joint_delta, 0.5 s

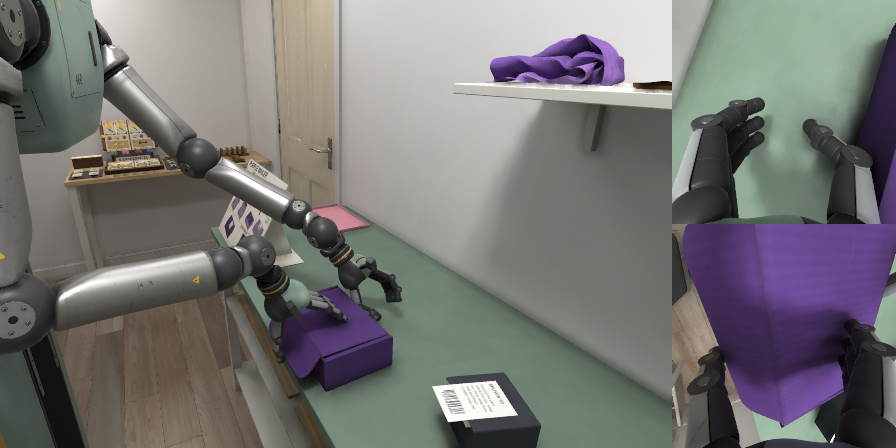R joints -5 17 -27 100 -8 -62 29, 487 -128 59, 44 9 -89, 88 17 45, 126, tips 0 -78 144, 23 74 146, 0 75 146, -23 74 146. L joints 36 0 -49 41 -13 -24 82, 690 -50 45, 56 -36 -75, -81 -41 -41, 45, tips 0 32 145, 23 -31 147, 0 -31 147, -23 -31 147. Torso joints 937. Base. Camera 338 -844 591, 26 90 -36, 96 -28 -1

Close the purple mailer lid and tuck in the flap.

R540422583473396399496494t500508503i500499500m500499500r500499500 L498502500506500497501503t500502499i500500500m500501500r500500500
